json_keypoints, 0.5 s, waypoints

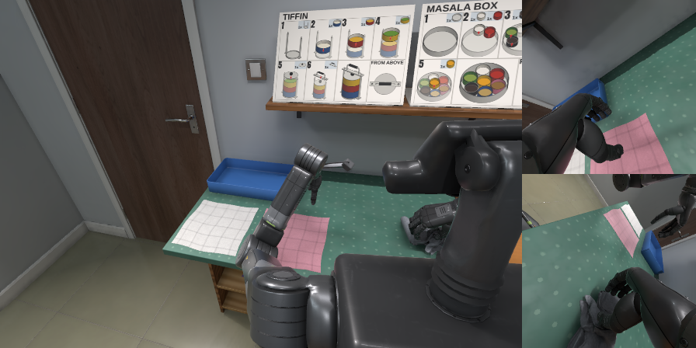R 475 -200 833, 22 -6 -97, 7 100 -5, 40, tips 15 20 124, 21 75 125, 4 76 125, -13 78 122, -28 80 109. L 549 158 932, 0 0 -100, -100 0 0, 60, tips 15 -9 124, 21 -84 126, 4 -84 125, -12 -85 122, -28 -87 109. Base. Camera -196 194 1509, 82 15 -55, 14 -99 -7
{"right": {"points": [448.8, -192.4, 950.3, 473.5, -229.5, 834.9, 477.5, -169.6, 832.1], "thumb": [15.1, 20.3, 124.3], "index": [20.6, 75.0, 125.2], "middle": [4.3, 75.8, 125.2], "ring": [-12.6, 77.7, 121.5], "little": [-27.6, 80.4, 109.4]}, "left": {"points": [549.5, 157.9, 1052.1, 509.3, 158.1, 932.2, 589.6, 157.9, 932.1], "thumb": [15.0, -9.1, 124.4], "index": [20.8, -84.4, 125.5], "middle": [3.8, -84.4, 125.4], "ring": [-12.2, -85.0, 121.9], "little": [-28.1, -86.7, 109.3]}, "base": [0.0, 0.0, 0.000]}

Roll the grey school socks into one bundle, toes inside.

{"right": {"points": [421.9, -208.9, 909.0, 453.4, -245.7, 794.4, 460.4, -180.3, 794.2], "thumb": [15.3, 16.3, 124.3], "index": [20.6, 77.2, 125.1], "middle": [3.5, 77.3, 125.2], "ring": [-12.6, 77.5, 121.5], "little": [-27.5, 79.8, 109.4]}, "left": {"points": [549.7, 158.5, 1052.0, 509.5, 158.7, 932.0, 589.8, 158.5, 932.0], "thumb": [15.0, -9.2, 124.4], "index": [20.8, -84.6, 125.5], "middle": [3.6, -83.9, 125.5], "little": [-28.0, -86.8, 109.2]}, "base": [0.1, -0.7, 0.001]}
